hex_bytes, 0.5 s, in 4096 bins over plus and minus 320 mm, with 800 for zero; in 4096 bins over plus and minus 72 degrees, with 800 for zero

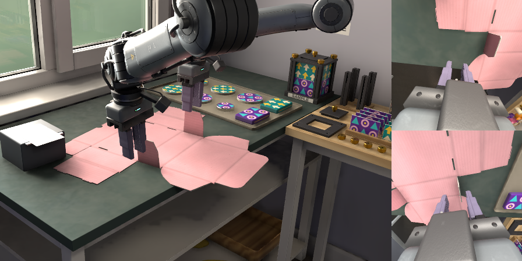R 9 485 1288, -2 100 -3, 50 4 87, 44. L -119 483 980, 7 99 9, 63 -11 77, 26. Base. Camera 1330, 2 40 92, 100 -4 0

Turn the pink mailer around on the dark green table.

7F97FE8037CB7FD8008887E67DB7F780E7FE812B9E800800800
